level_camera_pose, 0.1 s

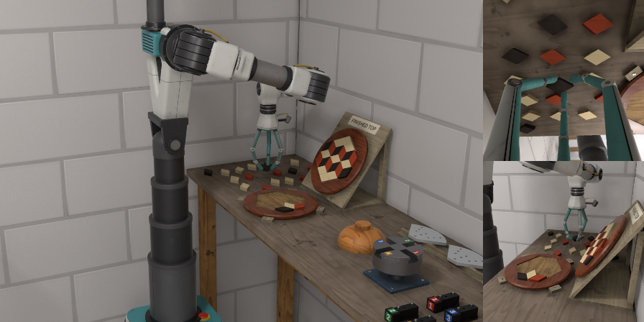R 95 749 2291, 0 100 0, -13 0 -99, 31, tips 0 -22 199, 17 10 198, -19 13 199. Base. Camera 1596, 0 30 95, 100 0 0
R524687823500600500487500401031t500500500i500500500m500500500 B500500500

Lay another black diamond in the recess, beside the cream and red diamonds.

R527685812500600500505500400016t500504499m504496498
